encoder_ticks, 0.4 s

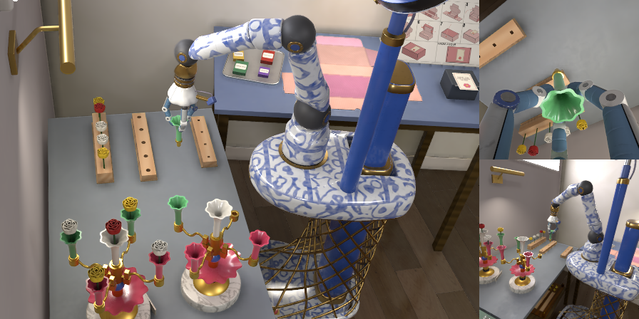R joints -51 19 -63 113 24 58 -63, 456 -6 246, 4 4 -100, 77 64 6, 22, tips 0 -16 146, 18 10 147, -18 11 147. Torso joints 582. Base. Camera 465 1489 1489, -10 -73 -68, -99 5 10
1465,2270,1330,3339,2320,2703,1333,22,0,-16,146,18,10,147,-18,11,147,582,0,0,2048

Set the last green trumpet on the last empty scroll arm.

1179,2108,1277,3397,2149,2687,1644,8,0,-12,144,10,6,144,-11,7,143,582,0,0,2048
